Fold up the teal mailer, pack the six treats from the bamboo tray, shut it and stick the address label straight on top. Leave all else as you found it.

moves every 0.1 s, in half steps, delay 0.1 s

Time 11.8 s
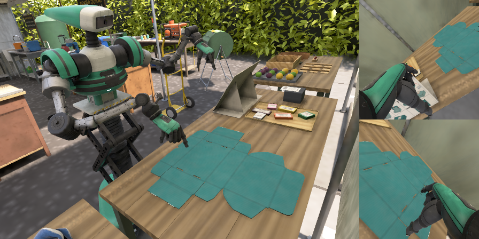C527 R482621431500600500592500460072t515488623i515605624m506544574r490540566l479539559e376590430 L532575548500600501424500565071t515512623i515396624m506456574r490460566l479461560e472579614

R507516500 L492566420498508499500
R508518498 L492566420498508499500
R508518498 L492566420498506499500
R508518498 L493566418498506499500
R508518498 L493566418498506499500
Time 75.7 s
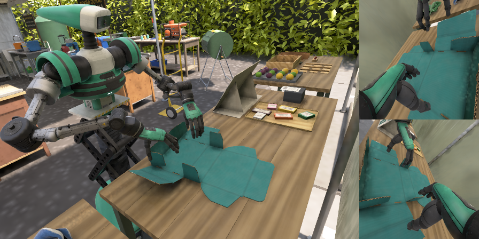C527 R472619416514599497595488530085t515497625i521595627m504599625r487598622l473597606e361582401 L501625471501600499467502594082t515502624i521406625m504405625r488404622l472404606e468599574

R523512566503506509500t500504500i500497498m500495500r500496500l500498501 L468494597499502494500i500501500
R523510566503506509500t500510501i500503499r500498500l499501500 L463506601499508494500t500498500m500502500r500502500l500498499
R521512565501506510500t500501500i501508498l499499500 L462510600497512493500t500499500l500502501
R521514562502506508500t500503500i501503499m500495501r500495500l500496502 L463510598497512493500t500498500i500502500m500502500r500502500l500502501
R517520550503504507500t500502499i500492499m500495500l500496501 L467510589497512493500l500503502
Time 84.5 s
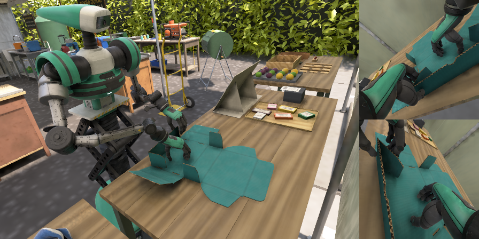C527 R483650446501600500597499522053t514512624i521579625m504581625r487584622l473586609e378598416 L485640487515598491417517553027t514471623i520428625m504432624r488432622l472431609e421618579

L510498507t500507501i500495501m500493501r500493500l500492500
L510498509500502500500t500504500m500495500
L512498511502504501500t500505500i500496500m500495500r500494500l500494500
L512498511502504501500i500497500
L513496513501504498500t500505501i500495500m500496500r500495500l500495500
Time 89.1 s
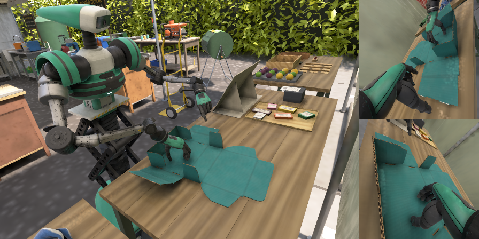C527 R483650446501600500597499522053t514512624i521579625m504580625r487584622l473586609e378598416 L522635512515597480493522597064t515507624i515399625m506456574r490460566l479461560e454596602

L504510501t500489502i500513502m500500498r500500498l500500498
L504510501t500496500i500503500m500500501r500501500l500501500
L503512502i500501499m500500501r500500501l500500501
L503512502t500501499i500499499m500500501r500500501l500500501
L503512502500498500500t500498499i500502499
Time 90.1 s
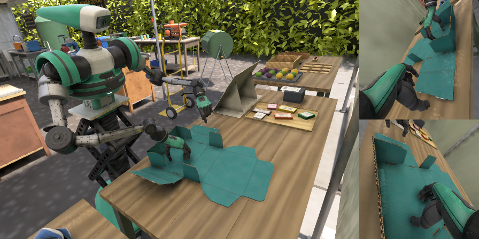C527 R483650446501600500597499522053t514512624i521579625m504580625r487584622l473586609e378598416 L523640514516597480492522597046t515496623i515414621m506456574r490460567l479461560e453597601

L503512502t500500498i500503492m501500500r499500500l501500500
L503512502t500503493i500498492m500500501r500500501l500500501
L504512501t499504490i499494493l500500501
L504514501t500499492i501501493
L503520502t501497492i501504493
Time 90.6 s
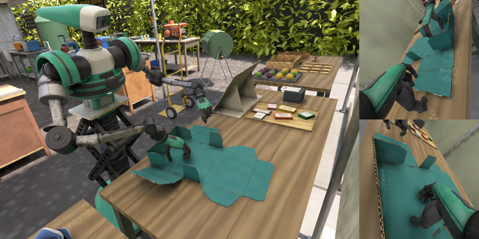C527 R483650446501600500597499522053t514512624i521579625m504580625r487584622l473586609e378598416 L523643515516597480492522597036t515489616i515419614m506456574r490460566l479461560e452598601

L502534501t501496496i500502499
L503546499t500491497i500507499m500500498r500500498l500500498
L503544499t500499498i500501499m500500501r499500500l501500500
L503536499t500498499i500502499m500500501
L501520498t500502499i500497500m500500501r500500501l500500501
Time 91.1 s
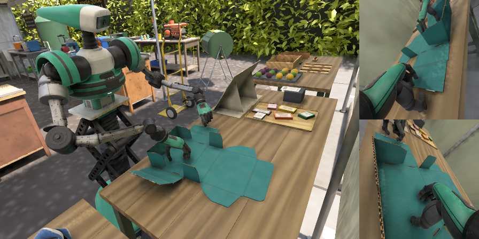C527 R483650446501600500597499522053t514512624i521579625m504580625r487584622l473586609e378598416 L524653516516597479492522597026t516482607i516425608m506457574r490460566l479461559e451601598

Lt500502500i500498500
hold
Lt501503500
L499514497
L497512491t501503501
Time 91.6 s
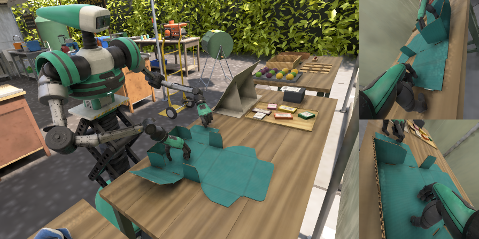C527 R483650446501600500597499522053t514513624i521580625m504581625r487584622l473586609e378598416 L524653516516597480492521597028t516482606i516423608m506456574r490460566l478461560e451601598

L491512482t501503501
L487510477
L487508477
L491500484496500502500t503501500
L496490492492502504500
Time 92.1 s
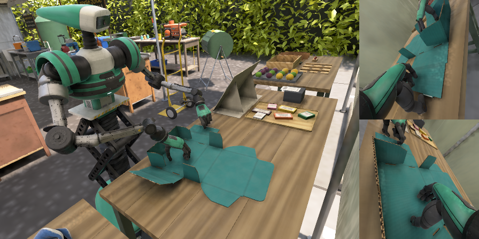C527 R483650446501600500598499522053t514512624i521580625m504581625r487584622l473586609e378598416 L522653512516597481492521597030t514485607i516423608m506456574r490460566l478461560e451601597

L496478495486504510500t505500500
L494468494479504513500t506499500
L494462491474506517500t506499499
L492456487473508518500t506498499
L488450482472508517500
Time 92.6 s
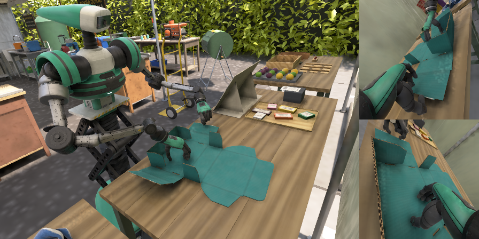C527 R483650446501600500597499522053t513512624i521579625m504580625r487584622l473586609e378598416 L521645511505593464494536593031t514485607i516423608m506456574r490460566l478461560e451602596

L485446476474506517500t506498499
L487442472482504512500t500499500
L482442466490502508500t497500500
L477444458499500502500
L473448450508498496500
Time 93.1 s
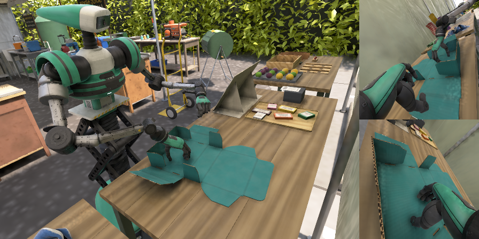C527 R483650446501600500597499522053t513512624i521579625m504580625r487584622l473586609e378598416 L515629503494586450493550586029t517483607i516423608m506456574r490460566l478461560e451602595

L470456444513496492500t499500500
L466464439518494491500
L468474437519494489500
L474484449517496490500
L503500499501500498500
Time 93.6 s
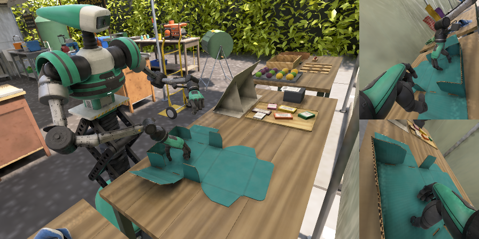C527 R483650446501600500597499522053t513512624i521579625m504580625r487584622l473586609e378598416 L507620490503592461493539592029t516483607i516423608m506456574r490460566l478461560e456599595

L535518552487504508500
L548536576482504512500
L547544573484504509500
L545540566495502504500
L542528560507498497500
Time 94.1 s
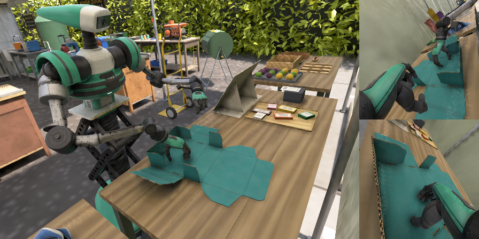C527 R483650446501600500597499522053t513512624i521579625m504580625r487584622l473586609e378598416 L515626502498589454494546589029t516483607i516423608m506456574r490460566l478461560e453600598

L530504542519494489500
L518480520528492483500
L512462496531492482500
L517454475530492484500
L539450454519494489500
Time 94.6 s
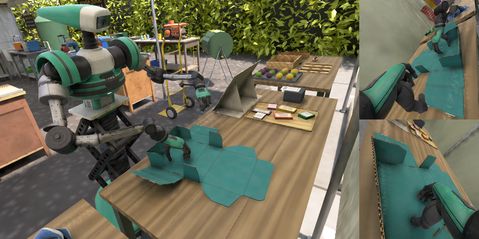C527 R483650446501600500597499522053t513512624i521579625m504580625r487584622l473586609e378598416 L521624510510595471493530595029t516483607i516423608m506456574r490460566l478461560e456593603

L557454437509500494500t500501500i500499500
L545480429507514497500
L528506427508526498500t499502502i499498502
L516518426511532498500
L514520425511534498500t499503503i499498503
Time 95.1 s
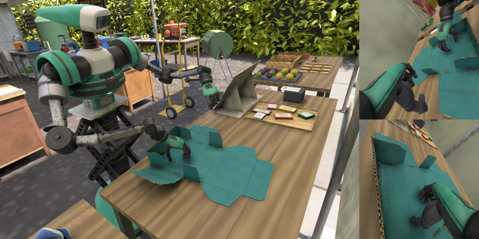C527 R483650446501600500597499522053t513512624i521579625m504580625r487584622l473586609e378598416 L531617493514598482505517598031t515485608i516421609m506456574r490460566l478461560e473591581

L516520426511534498500
L516520426511534498500t500502502i500498502
L516520426511532498500t500501502
L516520426511532498500t500502503i500498503
L516518434509530497500
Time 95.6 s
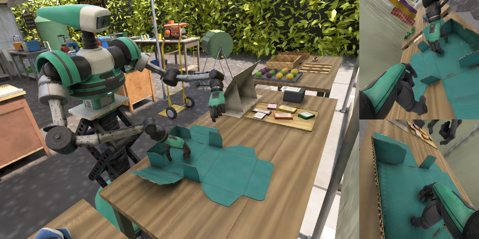C527 R483650446501600500597499522053t513512624i521579625m504580625r487584622l473586609e378598416 L534622473510599489536506593036t515488611i515418612m506456574r490460566l478461560e482583552

L514516440509526497500
L511514455508520498500
L506506477
hold
hold
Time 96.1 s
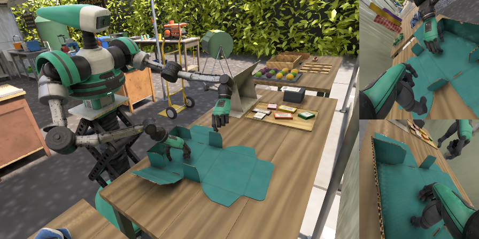C527 R483650446501600500597499522053t514512624i521579625m504580625r487584622l473586609e378598416 L535624462510599494553500585038t515489613i515417615m506456574r490460566l478461560e482572534

L504504501
hold
hold
hold
hold
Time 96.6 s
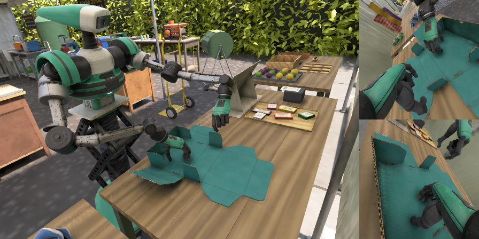C527 R483650446501600500597499522053t513512624i521579625m504580625r487584622l473586609e378598416 L536625462510599494552500585038t515489613i515417615m506456574r490460566l478461560e482572535

L503504499
hold
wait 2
L497504522497490501500t500499498i500501498
L493506546492478502500
L489508563491472503500t500498499i500502500
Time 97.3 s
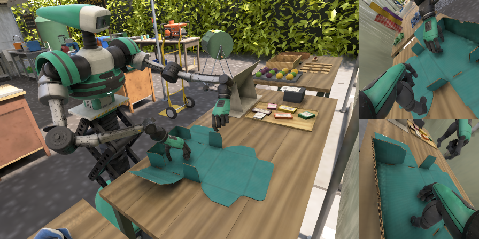C527 R483650446501600500597499522053t514512624i521579625m504580625r487584622l473586609e378598416 L535625465511599493548501588037t515489612i515418613m506456574r490460566l478461560e482580545

L486506568491470503500t501493499i501506499m500500498r500500498l500500498
L482506570489468502500t500498500i500503500m500500499r500500499l501500500
L482506570489468502500t500493499i501508498m500500498r500500498l501500499
L484506571489468502500t500501498i500499498m500500501r500500501l500500501
L486508570489468502500t501494499i501505498m500500499r500500499l500500499
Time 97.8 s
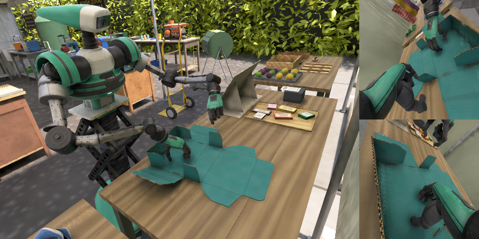C527 R483650446501600500597499522053t514512624i521579625m504580625r487584622l473586609e378598416 L531626482513598487523510597029t515484611i515423612m506456573r490460565l479461559e476591569

L485512572491468503500t501503497i500496497m500500502r500500501l500500501
L483518575489468505500t500499500i500501499m500500501
L481532574491474503500t500493498i501507497m500500498r500499498l500499498
L482554570494484501500t500501500i500499500m500500501r500500501l501500500
L484572564t501503498i500496499m500500501r500500501l500500501
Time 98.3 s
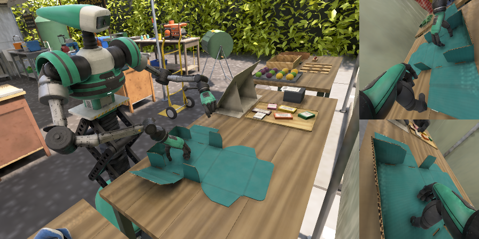C527 R483650446501600500597499522053t513512624i521579625m504580625r487584622l473586609e378598416 L526631504516597480493521598021t516478609i517428608m506456573r490460564l479460558e460594598

L485578555500498500500t500505498e464500536
L490574539
L497566519
L499554504
L501542498502500501500
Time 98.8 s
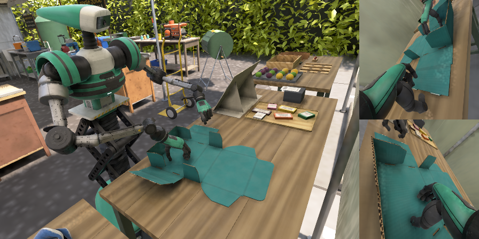C527 R483650446501600500597499522053t513512624i521579625m504580625r487584622l473586609e378598416 L523649515516597480491522597029t516483607i516422608m506456574r490460566l478461560e454596603

L501526498
L503514499
hold
Lt501502501
hold
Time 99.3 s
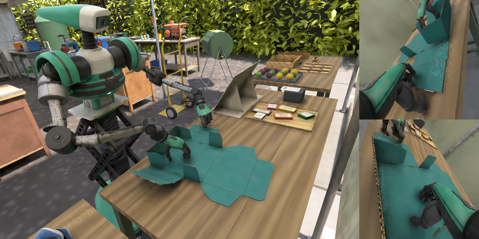C527 R482650446501600500597499522053t513512624i521580625m504581625r487584622l473586609e378598416 L523653515516597481491521597028t515482606i516422608m506456574r490460566l478461560e453597601

L499512494
L493514488t501503501
L490514483
L487514479
L487512479
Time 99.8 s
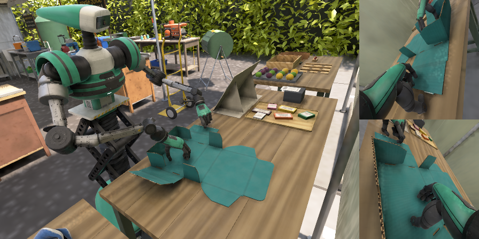C527 R483650446501600500597499522053t513512624i521579625m504581625r487584622l473586609e378598416 L522653513517597481491520597030t514484607i516422608m506456574r490460566l478461560e453598601

L490508483496500502500
L493500488494500506500t505500500
L494492491491502506500
L497482491486504507500t507498499
L496474492482504509500t507498499
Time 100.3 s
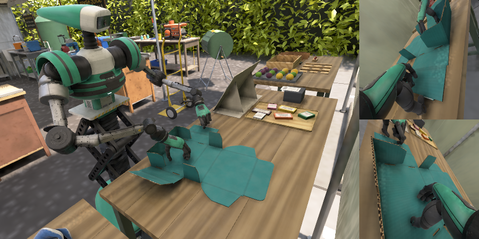C527 R483650446501600500597499522053t513511624i521578625m504579625r487584622l473586609e378598416 L521652512514597478492523597031t513486608i516422608m506456574r490460566l478461560e453598600

L494478491483502510500t507497498
hold
Lt507496498
hold
L493500488499500502500
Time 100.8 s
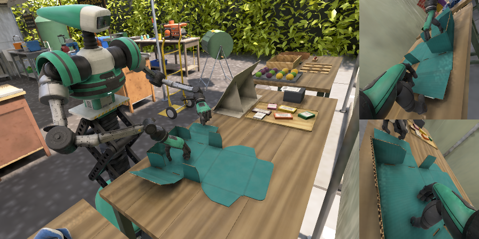C527 R483650446501600500597499522053t513511624i521578625m504579625r487584622l473586609e378598416 L520648512509595469493532595030t515485607i516422608m506456574r490460566l478461560e452598600

L493492488494502506500
L489474488482504512500t505497498
L487458484474506517500
L484452477473506518500
L488444475479504513500t499501500
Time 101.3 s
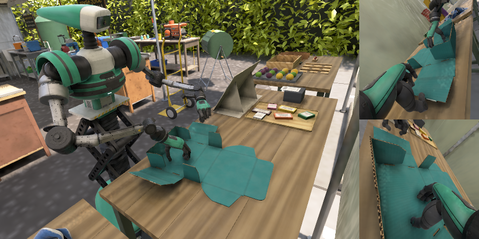C527 R483650446501600500598499522054t512511624i521578625m504579625r487584622l473586609e378598416 L518642510501591459494541591027t519481606i516422608m506456574r490460566l478461560e452599599

L484442470487502508500t496503501
L479444459t496503501
L475446452504500498500
L470452444513498492500e525472512
L468460437518494491500t499500500e532470507
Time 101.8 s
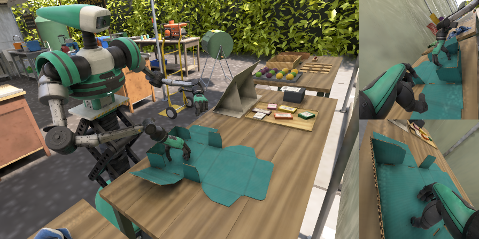C527 R483650446501600500597499522054t512511624i521578625m504580625r487584622l473586609e378598416 L511625499497588452493548588029t517483607i516422608m506456574r490460566l478461560e455597600

L472472445518494491500
L481484463513496492500
L503502499501500498500
L528520541491502506500
L543534565486504510500
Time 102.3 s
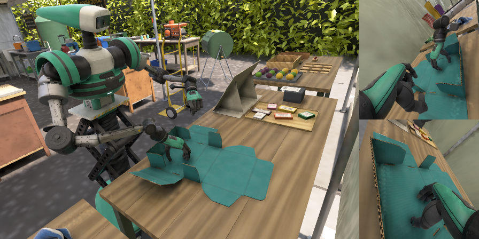C527 R483650446501600500597499522054t513511624i521578625m504580625r487584622l473586609e378598416 L506620491504592462493539592029t516483607i516422608m506456574r490460566l478461560e458594600

L544542571484504509500
L540540566495502504500
L539524560511498495500
L530500542522494488500
L516480516527492485500
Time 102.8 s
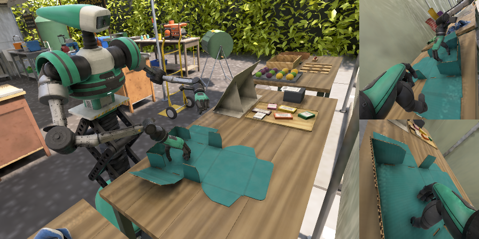C527 R483650446501600500597499522054t512511624i521578625m504580625r487584622l473586609e378598416 L517629508500590456493544590029t516483607i516422608m506456574r490460566l478461560e454594603

L511464488530492484500
L518454466527492485500
L535452449519494489500
L554456435509498494500
L549470441
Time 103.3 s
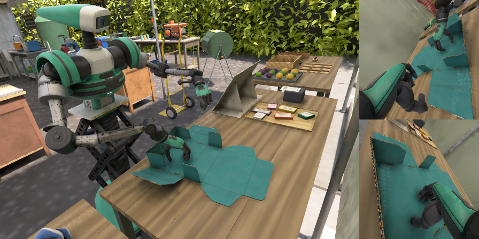C527 R483650446501600500597499522054t512511624i521578625m504580625r487584622l473586609e378598416 L523619505515597479491523597029t516483607i516422608m506456574r490460566l478461560e463586603

L526486469
L507498493500500500500
hold
hold
L484528523
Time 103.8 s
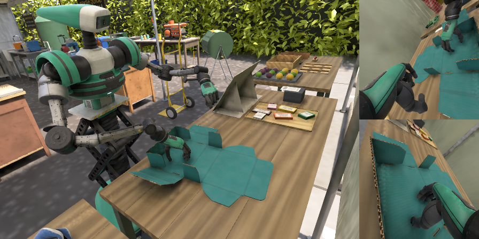C527 R483650446501600500597499522054t512511624i521578625m504580625r487584622l473586609e378598416 L529615498516597480491521597029t516483607i516422608m506456574r490460566l478461560e469588594

L469554546
L465564556500498500500
L469568554
L480576544
L492582533
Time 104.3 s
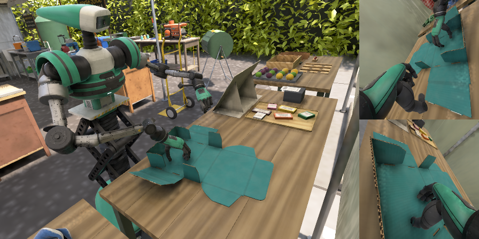C527 R483650446501600500597499522054t512511624i521578625m504580625r487584622l473586609e378598416 L521630510516597480490522597029t516483607i516422608m506456574r490460566l478461560e458586607

L502584523
L506580516
L507566507
L504552501
L501538498
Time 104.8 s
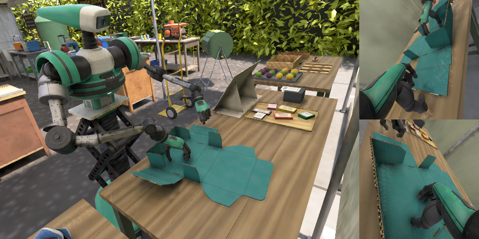C527 R483650446501600500597499522054t512511624i521578625m504580625r487584622l473586609e378598416 L521650515516597480490522597029t516483607i516422608m506456574r490460566l478461560e455593604

L501528498
L500516493
L495512487
L493512481
L493510481t502501501
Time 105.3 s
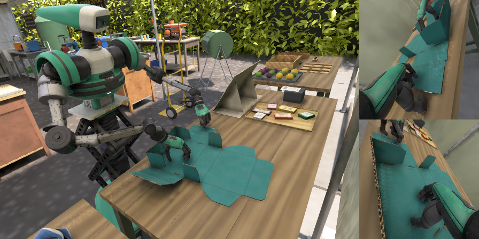C527 R482650446501600500598499522054t512511624i521579625m504580625r487584622l473586609e378598416 L521653514517597481490521597029t514483606i516422608m506456574r490460566l478461560e454594603

L493504488496500502500
L497498493493500503500t503501501
L498490496490502508500t505501500
L498482496486504510500
L498476496481504511500t505500499
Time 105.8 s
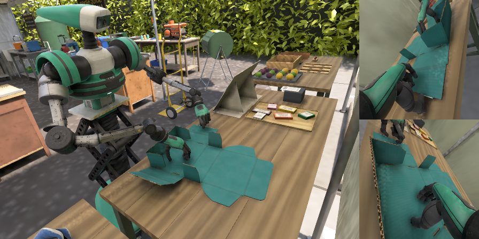C527 R483650446501600500598499522054t512510624i521578625m504579625r487584622l473586609e378598416 L520651512513596476491525596030t514484607i516422608m506456574r490460566l478461560e454595603

L496474495478506512500t505499499
L496472492478506514500
L494474491481506514500t506499499
L494484491487504508500
hold
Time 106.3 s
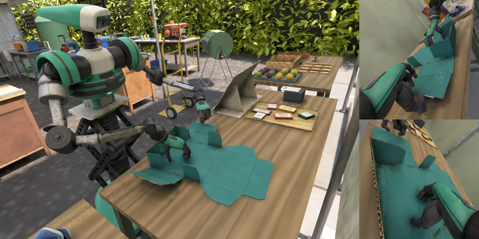C527 R483650446501600500597499522054t512510624i521578625m504579625r487584622l473586609e378598416 L519644512502591459492541591029t515483607i516422608m506456574r490460566l478461560e453597601

hold
hold
L497514498507496497500
L496526502517492492500e500486517
L498528506521492490500t505501500e505480521
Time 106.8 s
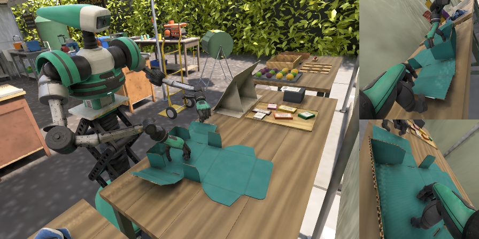C527 R483650446501600500597499522054t512510624i521577625m504579625r487584622l473586609e378598416 L519645511503591460492540591028t516483607i516422608m506456574r490460566l478461560e452597601

L503526507522492488500
L511522505524492490500
L524516500526490493500t499501500
L548506486528488502500t496500500
L567496473526488508500t496500500
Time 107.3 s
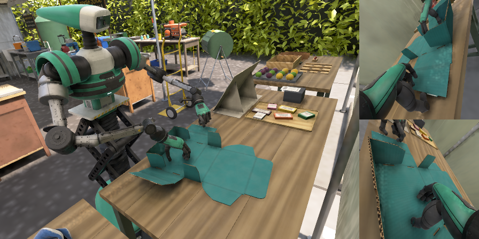C527 R482650446501600500597499523054t512510624i521578625m504579625r487584622l473586609e378598416 L522652514514598484487518597029t519484607i516422608m506456574r490460566l478461560e459593601

L571496466519490508500
L567504465511494505500
L560510465
L553514468
L532522481
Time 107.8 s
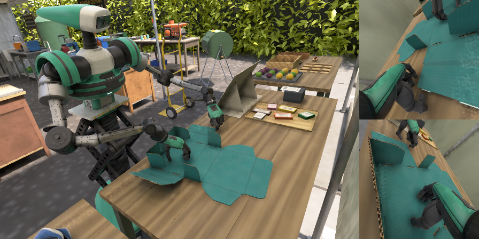C527 R482650446501600500597499523054t512510624i521578625m504579625r487584622l473586609e378598416 L538652506509599496480506598029t516483607i516422608m506456574r490460566l478461560e468595585

L513526492
L504520498
hold
hold
L496516495
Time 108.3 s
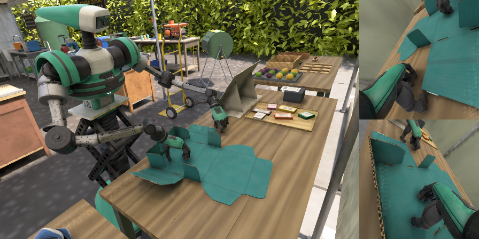C527 R482650446501600500597499522054t512511624i521579625m504580625r487584622l473586609e378598416 L542654504510599496480506598029t516483606i516422608m506456574r490460566l478461560e470595579

L491516489499498502500t499501500
L488516485
L490516483
L491516489t503501501
L494516494
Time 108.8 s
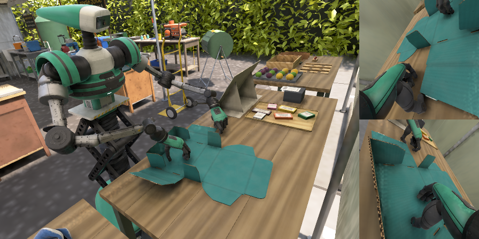C527 R482650446501600500597499522054t512511624i521578625m504580625r487584622l473586609e378598416 L541654501510599497479505598029t513483606i516422608m506456574r490460566l478461560e470596579

Lt505501501
hold
Lt506501500
L494510498496500502500
L493504500495500504500t507501500
L493496500491500506500
L494490501486498507500
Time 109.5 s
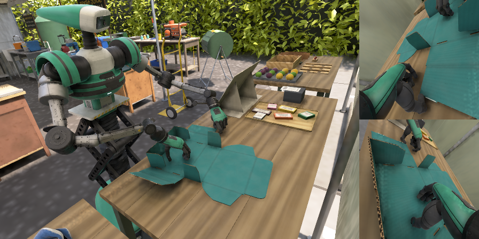C527 R482650446501600500597499522054t512510624i521578625m504579625r487584622l473586609e378598416 L540654501509599496479506598029t515483607i516422608m506456574r490460566l478461560e470596580

L496482499481498511500
L497478498479500513500
L498478496477500513500
L498480496477500513500
L498488496484500509500
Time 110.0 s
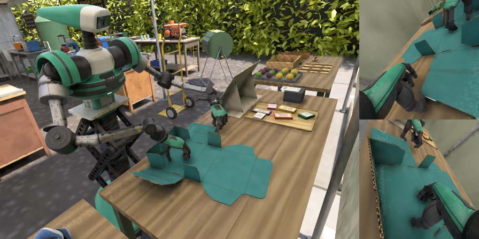C527 R483650446501600500597499523054t512510624i521577625m504579625r487584622l473586609e378598416 L539649501500598479478520595030t516484607i516422608m506456574r490460566l478461560e468597581

hold
hold
L491488492492498504500
L487472487486498510500t503499499
L485462483482500512500
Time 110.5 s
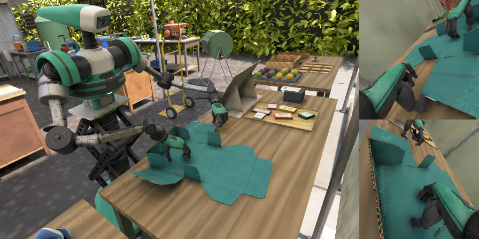C527 R483650446501600500597500523054t512510624i521577624m504579625r487584622l473586609e378598416 L539646501496595471476528593030t516484607i516422608m506456574r490460566l478461560e468597581

L484458477481500511500
L481454471483498510500
L480452465487498508500t504501500
L479450459495500504500
L478448454503500499500
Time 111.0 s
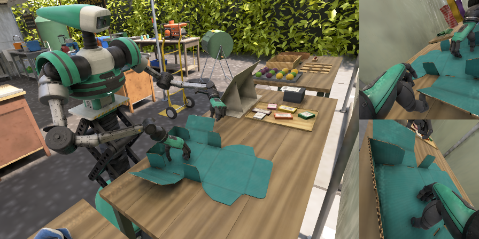C527 R482650446501600500597499522054t512510624i521578625m504579625r487584622l473586609e378598416 L534632493487589457473539588029t519483607i516422608m506456574r490460566l478461560e467598582

L474454446511500495500t500501500
L468462440517500490500t499501500e519480496
L468470437519500489500t498500500e522480488
L474480446518500491500
L497496486507500497500t499500500
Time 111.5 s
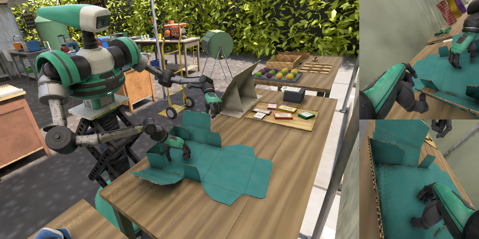C527 R482650446501600500597499522054t512510624i521578625m504579625r487584622l473586609e378598416 L526621479494595469476529593030t517484607i516422608m506456574r490460566l478461560e472593579

L522512532495500504500
L536530561488500507500t499500500
L542540570486500507500t499499499
L542542570
L540536563500500500500
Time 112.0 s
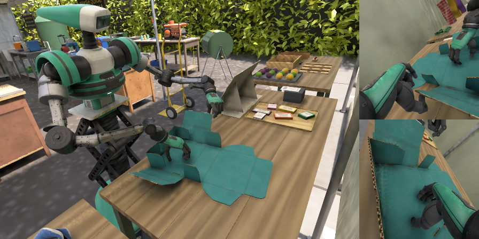C527 R482650446501600500597499522054t512510624i521578625m504579625r487584622l473586609e378598416 L532627490491593463475534591029t516483607i516422608m506456574r490460566l478461560e469595584

L533508544514500493500
L523478520526500486500t500501500
L513458487530504484500
L505456460529512486500t500502501i500499500
L500472447521524487500
